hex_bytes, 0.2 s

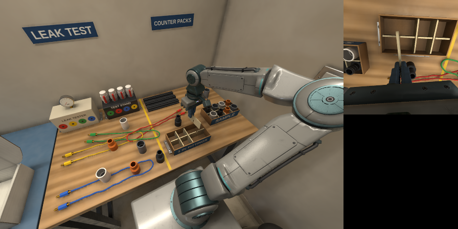R 101 481 466, 0 100 1, -84 0 -53, 3. Base. Head -26 46. Camera 607, 0 72 70, 100 0 0

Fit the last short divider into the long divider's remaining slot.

9197D087B7FC80E94BFFF800800800800800
